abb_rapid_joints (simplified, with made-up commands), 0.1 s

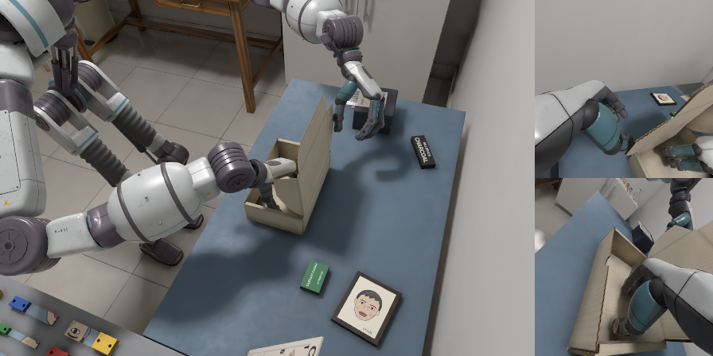R joints 68 48 -49 108 66 -57 -33, 712 -154 25, 28 -6 -96, 30 95 3, 62, tips 21 17 153, 30 99 155, 6 99 155. L joints 80 41 -56 95 72 -46 47, 811 35 134, -12 -68 -73, -99 16 0, 39, tips 22 -28 153, 30 -88 154, 6 -89 155. Torso joints 434. Base. Camera 973 -712 881, -31 55 -78, 91 40 -8
T_ROB_R: MoveAbsJ [67.6,48.4,-49.1,108.2,65.6,-57.3,-32.9], v10, fine, tool0;
T_ROB_R: g_MoveTo 61.8;
T_ROB_R: Set_thumb [21.5,17.0,153.4];
T_ROB_R: Set_index [30.2,99.2,154.6];
T_ROB_R: Set_middle [5.8,99.1,154.6];
T_ROB_L: MoveAbsJ [80.5,40.5,-55.5,95.4,72.1,-46.2,47.0], v10, fine, tool0;
T_ROB_L: g_MoveTo 39.4;
T_ROB_L: Set_thumb [21.6,-28.5,153.0];
T_ROB_L: Set_index [29.9,-88.0,154.3];
T_ROB_L: Set_middle [5.7,-88.6,154.6];
Set_torso [433.5];
Set_base [0.0,0.0,0.0];

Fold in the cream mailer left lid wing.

T_ROB_R: MoveAbsJ [66.5,48.1,-49.3,107.0,65.6,-55.7,-33.7], v150, fine, tool0;
T_ROB_R: g_MoveTo 64.2;
T_ROB_R: Set_thumb [31.4,16.9,154.2];
T_ROB_R: Set_index [30.8,103.8,155.4];
T_ROB_R: Set_middle [5.9,98.9,154.6];
T_ROB_L: MoveAbsJ [77.6,43.5,-55.8,102.7,63.1,-40.7,51.1], v300, fine, tool0;
T_ROB_L: g_MoveTo 37.0;
T_ROB_L: Set_thumb [21.6,-30.0,153.0];
T_ROB_L: Set_index [30.0,-87.4,154.3];
T_ROB_L: Set_middle [5.7,-87.8,154.0];
Set_torso [431.3];
Set_base [0.0,0.1,0.0];
